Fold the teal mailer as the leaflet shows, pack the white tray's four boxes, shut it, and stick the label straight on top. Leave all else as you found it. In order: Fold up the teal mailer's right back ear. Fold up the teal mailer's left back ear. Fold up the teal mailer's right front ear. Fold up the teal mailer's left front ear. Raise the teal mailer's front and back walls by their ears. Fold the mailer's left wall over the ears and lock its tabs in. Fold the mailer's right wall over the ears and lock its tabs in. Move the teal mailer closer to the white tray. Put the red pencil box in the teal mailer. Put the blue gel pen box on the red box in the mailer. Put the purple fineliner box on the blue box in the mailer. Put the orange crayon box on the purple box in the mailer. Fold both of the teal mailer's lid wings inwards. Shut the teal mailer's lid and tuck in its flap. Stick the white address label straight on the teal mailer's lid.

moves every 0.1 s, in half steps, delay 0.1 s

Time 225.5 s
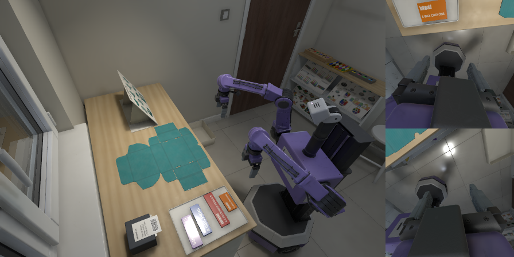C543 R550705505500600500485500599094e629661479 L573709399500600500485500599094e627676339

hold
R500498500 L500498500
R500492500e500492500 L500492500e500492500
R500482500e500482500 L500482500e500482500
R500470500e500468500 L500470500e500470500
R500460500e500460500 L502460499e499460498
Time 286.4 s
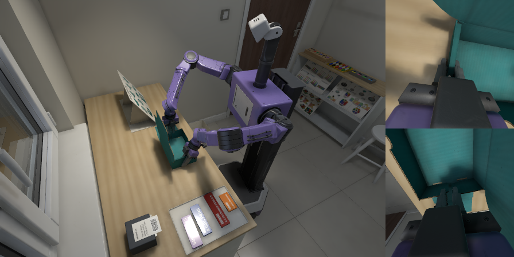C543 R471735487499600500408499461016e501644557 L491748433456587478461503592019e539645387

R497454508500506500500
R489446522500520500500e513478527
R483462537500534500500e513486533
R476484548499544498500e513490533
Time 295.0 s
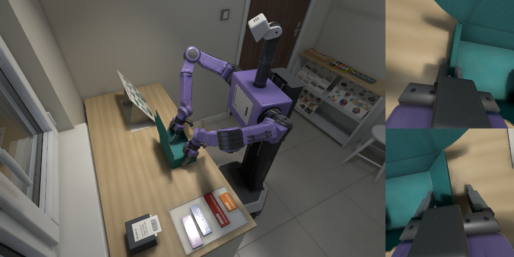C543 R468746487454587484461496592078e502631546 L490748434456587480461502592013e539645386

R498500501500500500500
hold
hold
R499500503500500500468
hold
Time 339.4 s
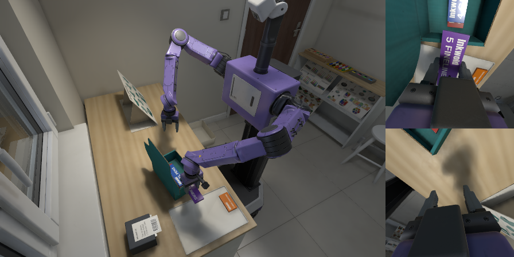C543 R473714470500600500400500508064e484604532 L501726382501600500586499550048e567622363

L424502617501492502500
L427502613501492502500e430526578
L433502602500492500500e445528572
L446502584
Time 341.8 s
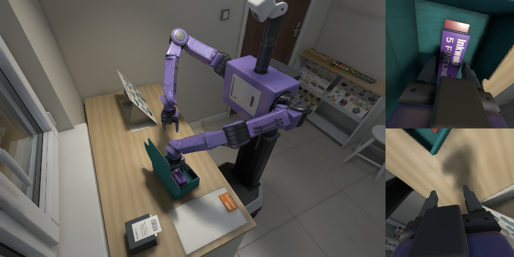C543 R473714470500600500400500508064e484604532 L482745414500600500582500557064e545641390

L500494500e500504496
L500470500
L501440497
L508406493
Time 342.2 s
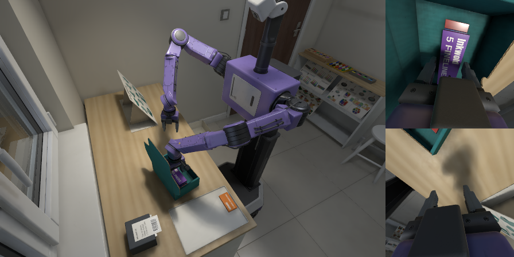C543 R472714470500600500400500508064e484604532 L482741414500600500582500557064e546638388

L521392483499502498500
L549410461499504498500e544416443
L577444439499506498500e561434426
L598478422502508499500
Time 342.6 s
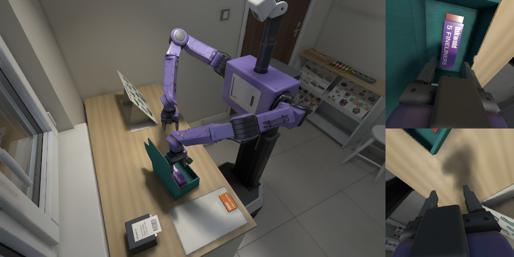C543 R472714470500600500400500508064e484604532 L486726410500600500583500556064e549626383

L606496416502508499500
L612506418501508497500
L615510426499508498500e581478433
L618514433499508498500
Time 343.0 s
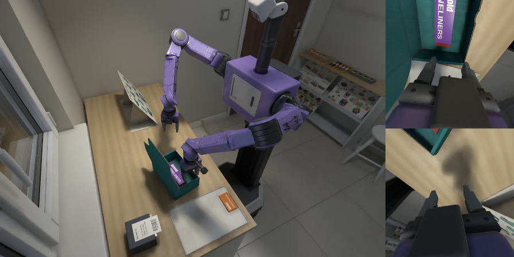C543 R473714470500600500400500508064e484604532 L506725393500600500586500551064e565617366

L621518441499508498500
L625524445499508498500
L627526451499508498500e590494455
L627526457499508498500e595500457
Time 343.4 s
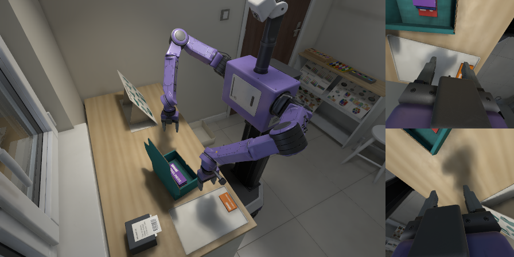C543 R473714470500600500400500508064e484604532 L527729383499600500588501547064e580614357

L624526461501508497500
L612524468
L593520473499504498500
L559514485500504500500
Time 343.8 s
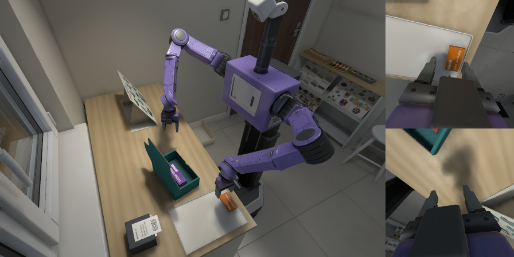C543 R473714470500600500400500508064e484604532 L545733377500600500590500544064e593615352

hold
L506502498
L500500500499500498500
hold
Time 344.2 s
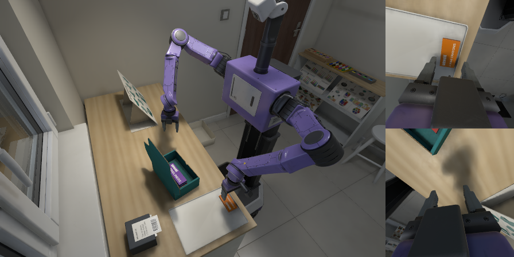C543 R473714470500600500400500508064e484604532 L550734376500600500590500543064e599615350

L500504500499500498503
L501522497
L500546496500498500500e477530496
L499564496e468542496
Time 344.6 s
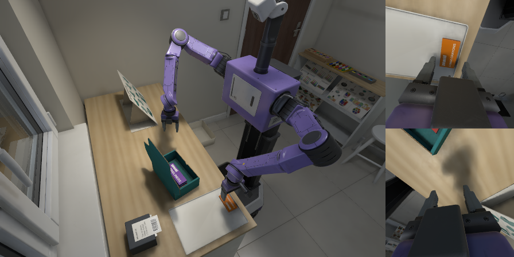C543 R473714470500600500400500508064e484604532 L550736375501600500591499543067e598616350

L497568497e466546496
L497556499498500501500e471538499
L499540498
L500526500
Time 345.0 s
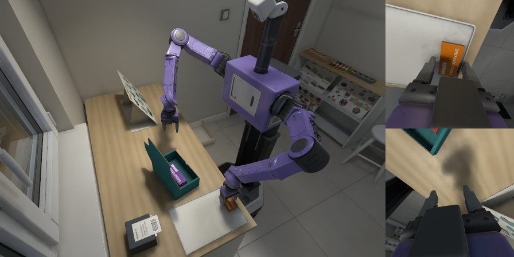C543 R473714470500600500400500508064e484604532 L550747375501600500590499543067e592623350

L500518500
L500512500
hold
hold
